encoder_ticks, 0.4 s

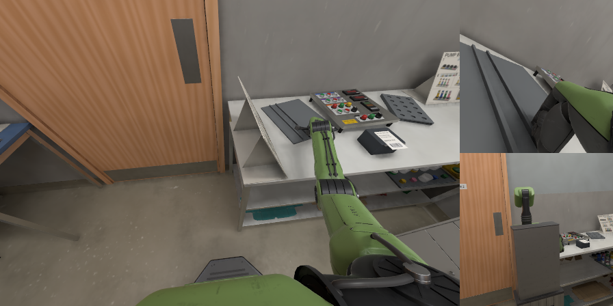R joints 41 28 53 -44 25, 703 -496 19, 28 -18 -94, 79 -52 34, 0, tips 21 44 80, 17 48 124, 6 44 74, -10 40 66. Torso joints 686. Base. Camera 126 -9 577, 64 -7 -76, -10 -99 0
2511,2364,2656,1551,2335,0,21,44,80,17,48,124,6,44,74,-10,40,66,686,0,0,2048

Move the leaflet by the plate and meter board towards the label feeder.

2510,2353,2664,1547,2326,0,21,44,80,16,48,125,6,43,74,-10,40,67,686,0,0,2048
